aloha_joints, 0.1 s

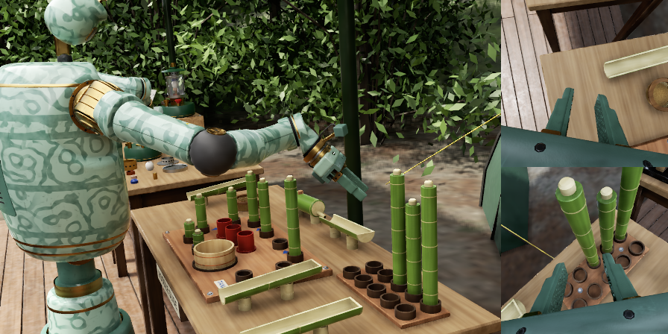R joints 51 69 -52 99 57 -91 -73, 536 -533 252, 49 -52 -70, -74 -67 -1, 45. L joints 116 70 -119 128 96 -107 -36, 426 389 288, 30 37 -88, 79 -62 1, 28. Torso joints 375. Base. Camera -402 -1567 660, 51 83 -23, 84 -54 -8
[2.024, 1.229, -2.070, 2.227, 1.682, -1.859, -0.621, 0.26, 0.894, 1.198, -0.909, 1.734, 1.002, -1.595, -1.277, 0.41, 0.375, 0.000, 0.000, 0.000]

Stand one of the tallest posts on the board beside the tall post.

[2.025, 1.230, -2.070, 2.227, 1.682, -1.860, -0.621, 0.26, 0.904, 1.159, -0.910, 1.603, 0.956, -1.503, -1.355, 0.41, 0.375, 0.000, 0.000, 0.000]
